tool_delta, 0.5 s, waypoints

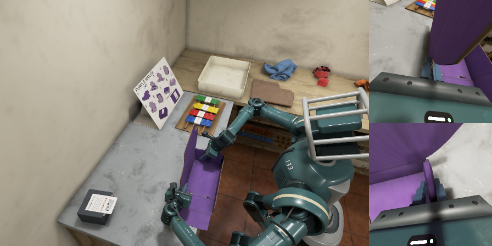R 125 992 792, -47 87 13, 28 0 96, 22. L 27 975 598, 29 40 87, 95 -4 -31, 3. Base. Camera 1803, 2 69 73, 100 -3 0

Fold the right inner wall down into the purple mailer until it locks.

R499506505499501501478 L499501501498500501497 B500500500
